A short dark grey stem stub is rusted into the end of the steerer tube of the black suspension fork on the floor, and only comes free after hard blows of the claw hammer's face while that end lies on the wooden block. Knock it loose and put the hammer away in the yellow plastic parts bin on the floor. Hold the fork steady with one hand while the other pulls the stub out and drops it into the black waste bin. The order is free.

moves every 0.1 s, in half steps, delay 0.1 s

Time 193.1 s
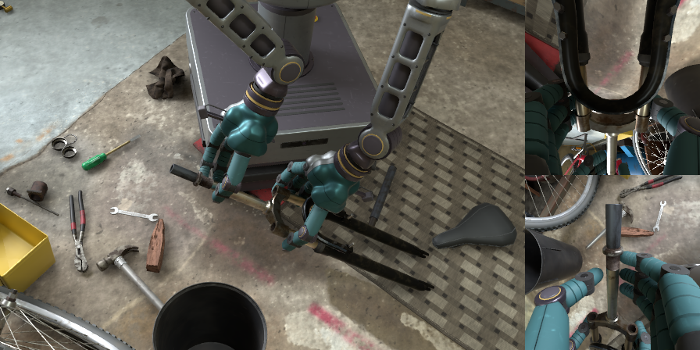C550 R494770469464590476492522597038t500464732i537528734m500530734r463531735e458602482 L539796467453588502496500400123t500581731i537430734m500429734r463424734e594615504

Ri500505501
Rm500499501
R490490503499502502500
R471482503500502504500
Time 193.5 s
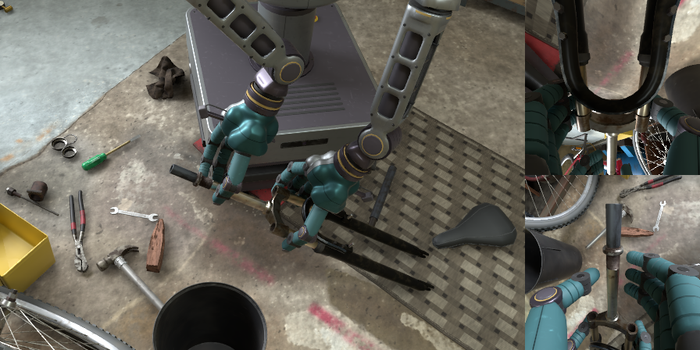C550 R494770469464590476492522597051t500459732i537539734m500538734r463538734e459602482 L539796467453588502496500400123t500581731i537430734m500429734r463424734e594615504

R449470503500502506500
R430462502499502508500
R427460505499502508500
R429462504498502510500
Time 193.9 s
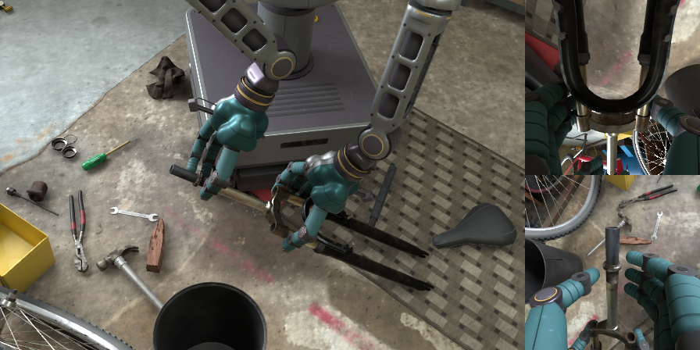C550 R485765470460589476492522597050t500459732i537538735m500538735r463538734e454598482 L539796467453588502496500400123t500581731i537430734m500429734r463424734e594615504

R440466504501502509500
R452472502501502509500
R466478499
hold
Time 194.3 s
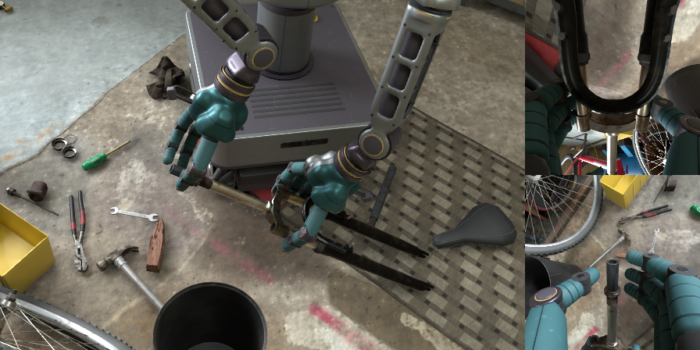C550 R472758470456586476492522597050t500459732i537538735m500538735r463538734e448591482 L539796467453588502496500400123t500581731i537430734m500429734r463424734e594615504

R497494501
hold
R499496502499502502500
hold
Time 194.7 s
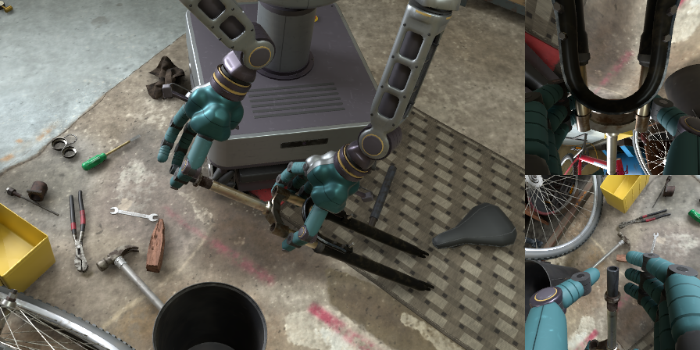C550 R470758470455586477492522597050t500459732i537538735m500538735r463538734e447590482 L539796467453588502496500400123t500581731i537430734m500429734r463424734e594615504

Rt500503500i500497500m500497500r500498500
Rt500505500i500495500m500494500r500495500
Rt500505500i500495500
Rt500505500i500495500m500494500r500495500
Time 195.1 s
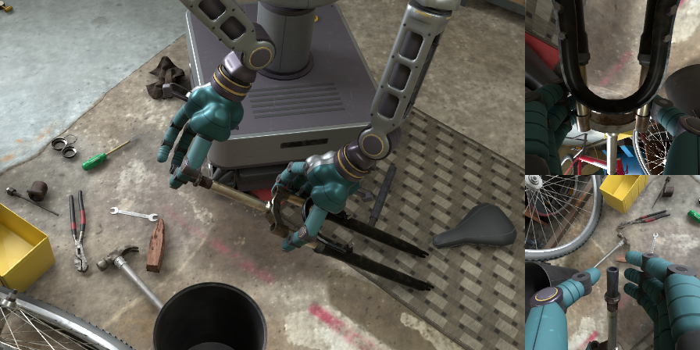C550 R470758470454586477492522597046t500461732i537536735m500535735r463536734e448591482 L539796467453588502496500400123t500581731i537430734m500429734r463424734e594615504

Rt500505500i500495500m500494500r500495500
Rt500505500i500495500m500494500r500495500
Rt500505500i500495500m500494500r500495500
Rt500505500i500495500m500494500r500495500
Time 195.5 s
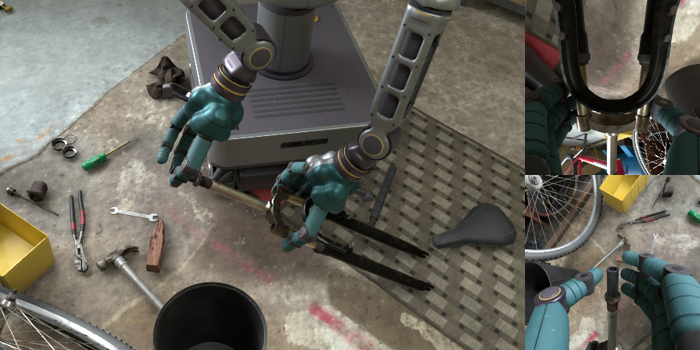C550 R470758470454586477492522597033t500467732i537530735m500528735r463530734e448591482 L539796467453588502496500400123t500581731i537430734m500429734r463424734e594615504

Rt500505500i500495500m500494500r500495500
Rt500505500i500495500m500494500r500495500
Rt500505500i500495500m500499499r500495500
Rt500499500i500495500m500500499r500495500
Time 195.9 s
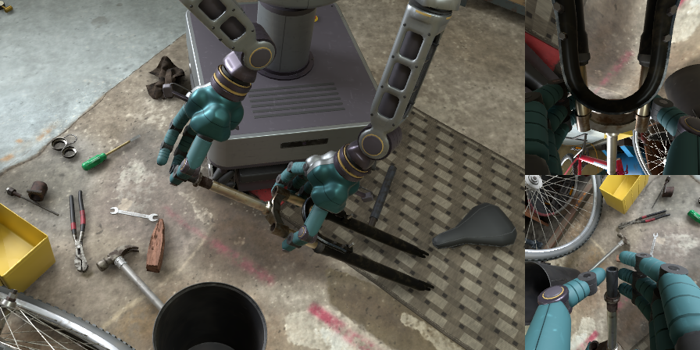C550 R470758470454586477492522597022t500472732i537524735m500522735r463524734e448591482 L539796467453588502496500400123t500581731i537430734m500430734r463424734e594615504

Rt500499500i500495500r500500501
Ri500495500
Ri500495500r500501500
Ri500495500r500500499
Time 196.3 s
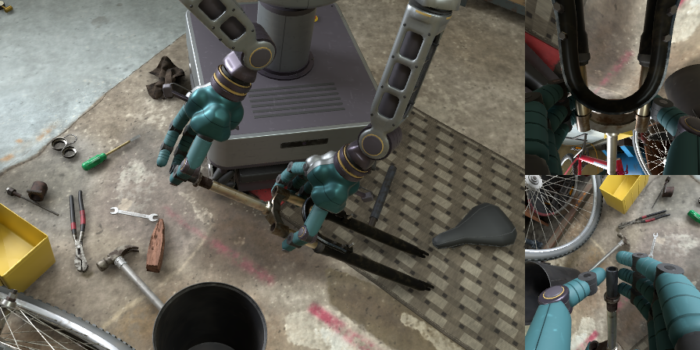C550 R470758470454586477492522597023t500472732i537518735m500523735r463523735e448591482 L539796467453588502496500400123t500581731i537430734m500430734r463424734e594615504

Ri500495500
Ri500495500
Ri500495500
Rt500507498i500498499m500497499r500496499
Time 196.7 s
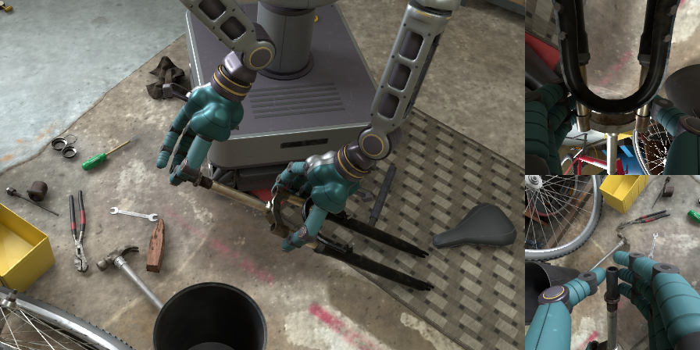C550 R470758470454586477492522597023t500472732i537513735m500523735r463523735e448591482 L539796467453588502496500400123t500581731i537430734m500430734r463424734e594615504

Rt500514495i500496497m500493498r500493498
Rt500520492i500493496m500490496r500490496
Rt500517493i500494497m500489496r500490496
Rm500488496r500489496
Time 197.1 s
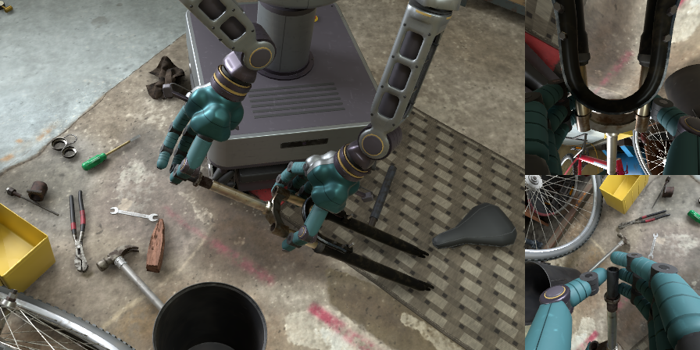C550 R470758470454586477492522597018t500476731i537508732m500523734r463522734e448591482 L539796467453588502496500400123t500581731i537430734m500430734r463424734e594615504

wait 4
R502494501
hold
hold
hold
R497492501
R493490501
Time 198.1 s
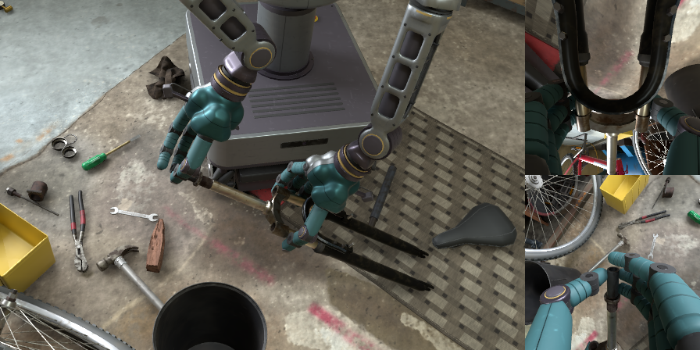C550 R470757470454586477492522597018t500477731i537504731m500523734r463522734e448590482 L539796467453588502496500400123t500581731i537430734m500430734r463424734e594615504

R488488502
R486488503
R484486502
R482486501
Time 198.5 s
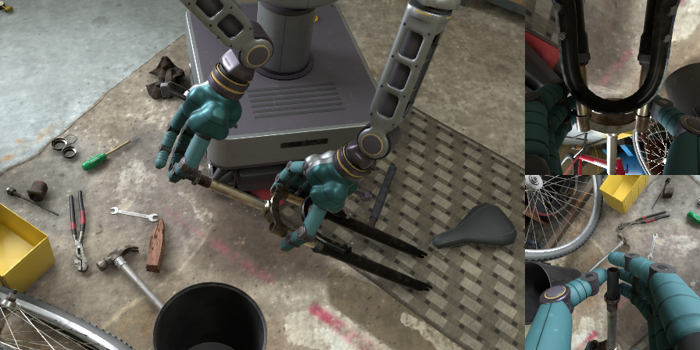C550 R468757470455586477492522597018t500477731i537504731m500523734r463522734e447589482 L538796467453588502496500400123t500581731i537430734m500430734r463424734e594614503

hold
hold
hold
R493492501496506500500
R493494501494512500500
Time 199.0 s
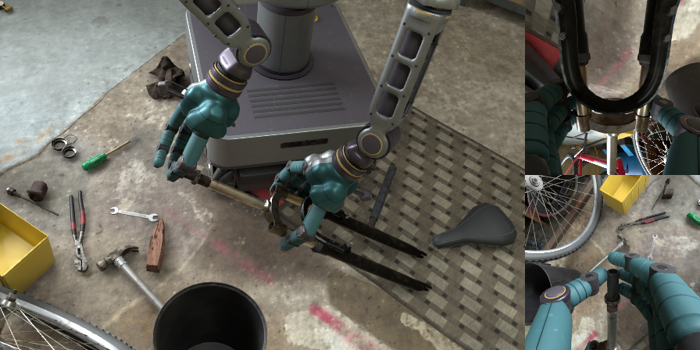C550 R468756470455586477492522597018t500477730i537504731m500523734r463522734e446588482 L538795467453588502496500400123t500581731i537430734m500430734r463424734e593614503

R493494501490516498500
R493494501489518495500
R494494504489518495500t500514495r500486496
R495494502491516496500
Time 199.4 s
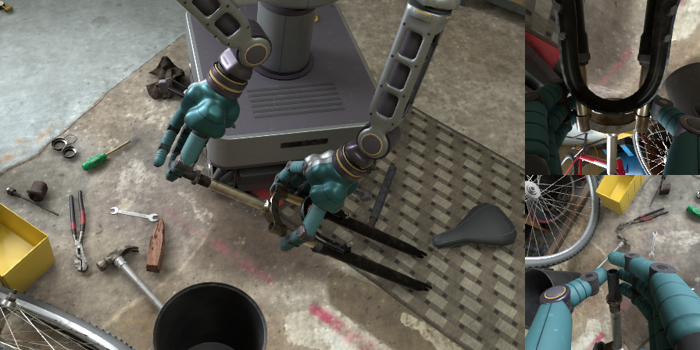C550 R467756471454586477500526597018t500477731i537504731m500523734r463525735e444590483 L538796467453588502496500400123t500581731i537430734m500430734r463424734e593614503

R495494502r500483495
hold
hold
R495492502494512500500
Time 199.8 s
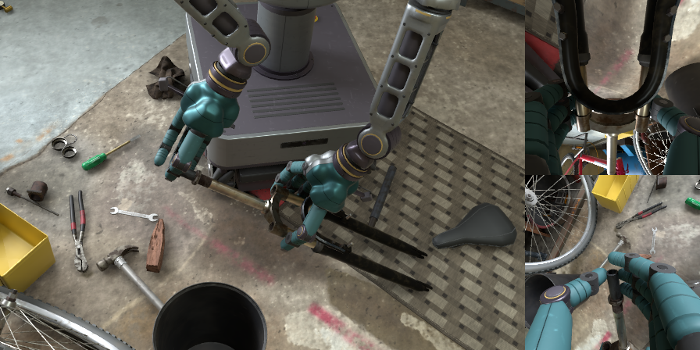C550 R468756471455586477506529596018t500476731i537504731m500522734r463526736e442591484 L538796467453588502496500400123t500581731i537430734m500430734r463424734e593615503

R495492502490518498500
R492492503488520497500r500481493
R490492503488518497500
R488490502m500490497
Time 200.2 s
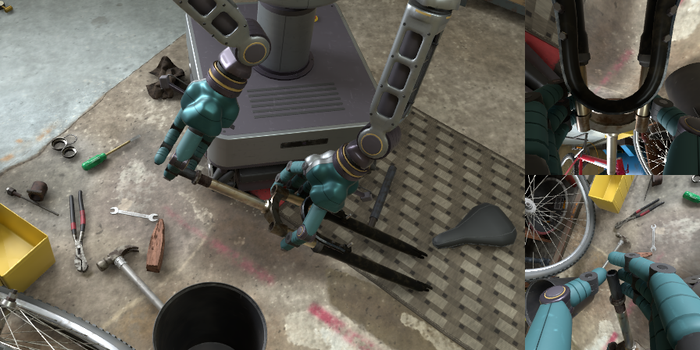C550 R467756472455586477514532594019t500475732i537504731m500522734r463529736e441592485 L538796467453588502496500400123t500581731i537430734m500430734r463424734e594615503

R485490500
R485488500
R485488500
R485490500
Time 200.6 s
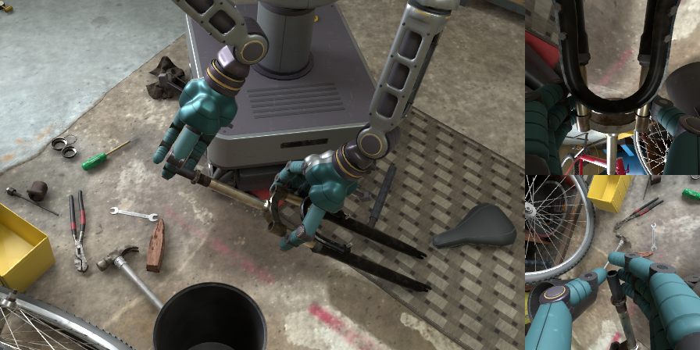C550 R466756472455586477516533593019t500474732i537504731m500522735r463530736e439592486 L538796467453588502495500400123t500581731i537430734m500430734r463424734e593614503

Rr500477492
hold
Rt500512495i500498500m500495498r500488496
Rt500508497i500497500m500497499r500491498
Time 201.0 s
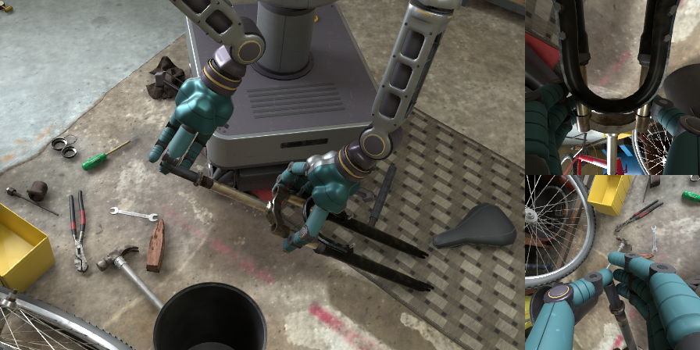C550 R464755472454585477517534592000t500487727i537504731m500513732r463518733e438591486 L539795466453588502497500400123t500581731i537430734m500430734r463425734e594614503

Rt500502500i500505504m500502501r500499501
Rt500479509i500529511m500526509r500527508
Rt500435515i500591511m500549511r500592502
Rt500410509i500641482m500586504r500629479
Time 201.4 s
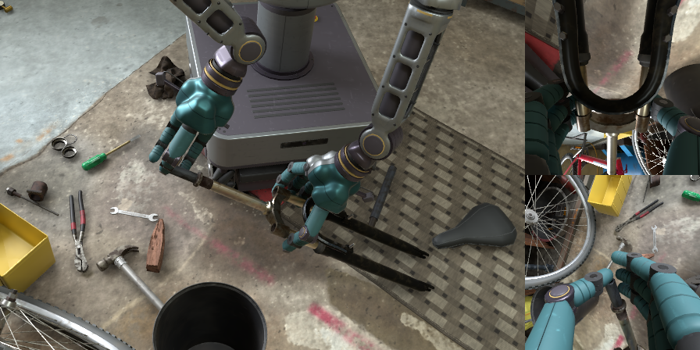C550 R464755472453585477518535592017t500481731i537519739m500526737r463532739e438592486 L539796466453588502496500400123t500581731i537430734m500430734r463425734e594614503

Rt500414499m500575497r500602475
Rt500447493m500542495
Rt500470492i500522486m500525493r500521485
Rt500487495i500518486r500514489
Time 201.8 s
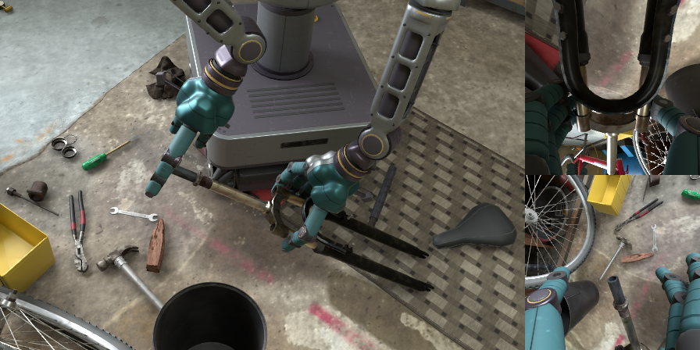C550 R464755472454586477518535592185t500391736i537648719m500604739r463650719e438591486 L539796467453588502496500400123t500581731i537430734m500430734r463425734e594615504

Rt500493497r500513489
Rt500495498
R504496502500498500500t500504498m500496499
R506498500502496501500t500510499m500489500
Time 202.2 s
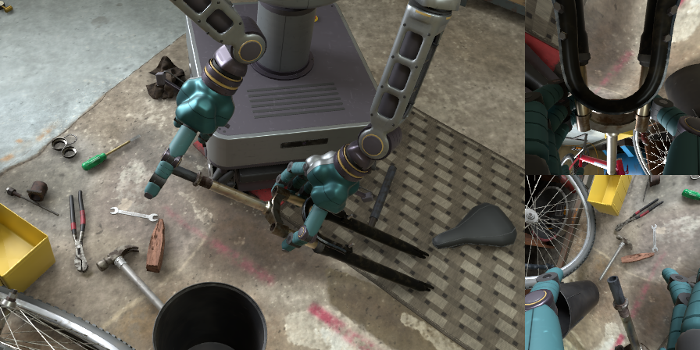C550 R464755472454586477518535592202t500382733i537663707m500616735r463661709e438591486 L539796467453588502496500400123t500581731i537430734m500430734r463425734e594615504

R509500499504494502500t500511499m500489500
R511500500506492502500t500509500m500489500
R514502502506490502500t500507500m500489500
R517502501505488504500t500506500m500489500
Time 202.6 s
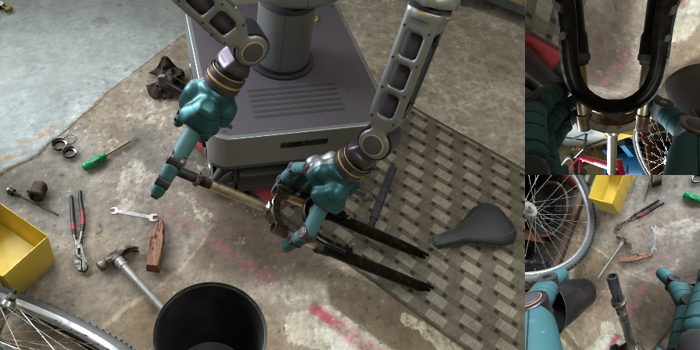C550 R466756471454586477513532594179t500395732i537664707m500601735r463661710e440591485 L539796467453588502496500400123t500581731i537430734m500430734r463425734e594615504

R518502499505488504500t500506499m500489499
R516502498506488502500t500507499m500489499
R513502499507490503500t500507500m500489500
R515502500507490503500t500508500m500487500
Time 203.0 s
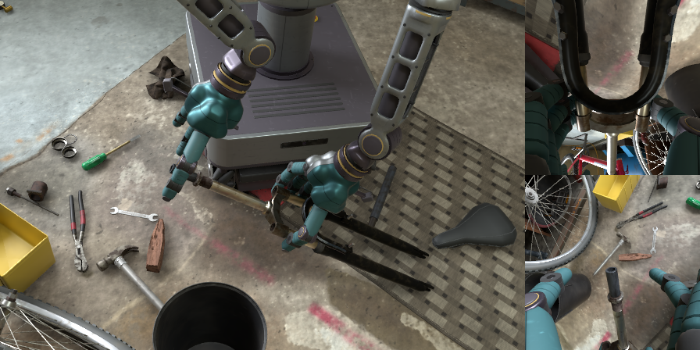C550 R469757471454586477504528596157t500402732i537664707m500587734r463661710e444592483 L539796467453588502496500400123t500581731i537430734m500430734r463425734e594615504

R515500500506490502500t500509500m500487500
R513502501504490502500t500509500m500488500
R510500502504492502500t500509500m500488500
R511500500504494502500t500509500m500487500
